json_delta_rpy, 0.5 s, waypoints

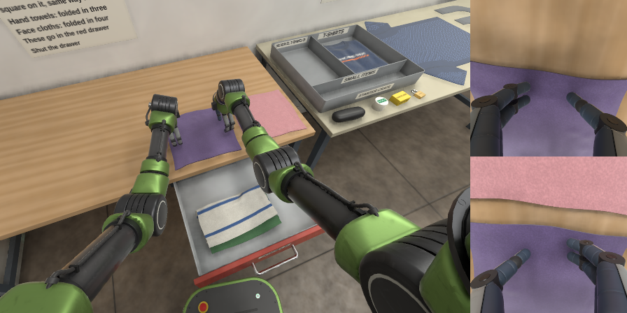R 783 -81 832, 0 0 -100, -93 -36 0, 56, tips 0 -37 145, 12 36 147, -12 36 147. L 744 130 832, 0 0 -100, 98 21 0, 56, tips 0 37 145, 12 -36 146, -12 -36 147. Base. Head -10 55. Camera 107 -12 1552, 56 -10 -82, -17 -99 0

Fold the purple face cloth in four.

{"right": {"position": {"x": 0.9, "y": 0.3, "z": -13.2}, "thumb": {"thumb_x": 0.0, "thumb_y": -0.2, "thumb_z": 0.0}, "index": {"index_x": 0.0, "index_y": 0.3, "index_z": 0.0}, "middle": {"middle_x": 0.0, "middle_y": 0.3, "middle_z": 0.0}}, "left": {"position": {"x": 0.6, "y": 0.1, "z": -12.7}, "rotation": {"roll": 0.4, "pitch": 0.1, "yaw": -0.4}, "thumb": {"thumb_x": 0.0, "thumb_y": 0.3, "thumb_z": 0.0}, "index": {"index_x": 0.0, "index_y": -0.3, "index_z": 0.0}, "middle": {"middle_x": 0.0, "middle_y": -0.5, "middle_z": 0.0}}, "head": {"pan": 0.0, "tilt": 0.1}}
